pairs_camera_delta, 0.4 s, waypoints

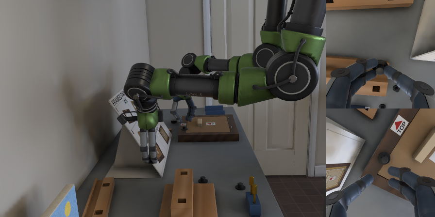R 90 43 1389, 12 95 27, 86 -24 46, 25, tips 0 -21 145, 12 21 146, -12 21 146. L -34 135 925, 6 97 24, 9 -25 97, 11, tips 0 14 144, 12 -13 147, -12 -14 147. Base. Camera 476, -6 -97 -24

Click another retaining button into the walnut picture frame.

R: position x=+13 y=+8 z=-149 rotation rx=-3.5 ry=-29.6 rz=-7.7 grip=+1 thumb thumb_x=+0 thumb_y=+0 thumb_z=+0 index index_x=+0 index_y=+1 index_z=+0 middle middle_x=+0 middle_y=+1 middle_z=+0 | L: position x=+0 y=+0 z=-1 rotation rx=+0.1 ry=+0.0 rz=+0.0 grip=-11 thumb thumb_x=+0 thumb_y=-10 thumb_z=-4 index index_x=+0 index_y=+8 index_z=-3 middle middle_x=+0 middle_y=+10 middle_z=-4 | base forward=+0 left=+0 turn_left=+0.0
